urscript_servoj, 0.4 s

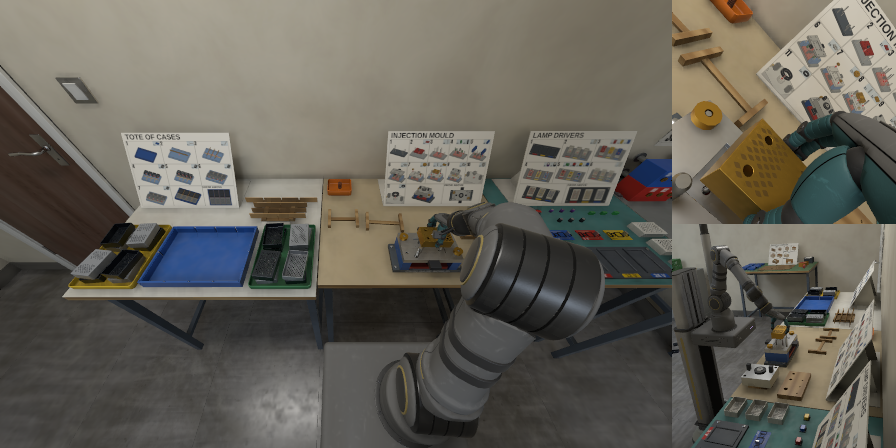R joints 4 8 -26 120 49 27 -68, 459 -149 131, 0 0 -100, 100 0 0, 52, tips 13 6 105, 20 70 105, 5 70 106. Torso joints 554. Base. Head 0 48. Camera 19 158 675, 67 0 -74, 0 -100 0
servoj([0.0667, 0.1406, -0.4590, 2.0977, 0.8618, 0.4759, -1.1927])
rq_move(91)
set_thumb([0.013, 0.006, 0.105])
set_index([0.020, 0.070, 0.105])
set_middle([0.005, 0.070, 0.106])
set_torso([0.554])
set_base([0.000, 0.000, 0.0000])
set_head([0.0004, 0.8375])

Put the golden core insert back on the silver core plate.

servoj([0.0657, 0.1505, -0.4559, 2.0936, 0.8633, 0.4725, -1.1970])
rq_move(139)
set_thumb([0.014, 0.029, 0.102])
set_index([0.020, 0.060, 0.104])
set_middle([0.005, 0.058, 0.103])
set_head([0.0023, 0.8393])
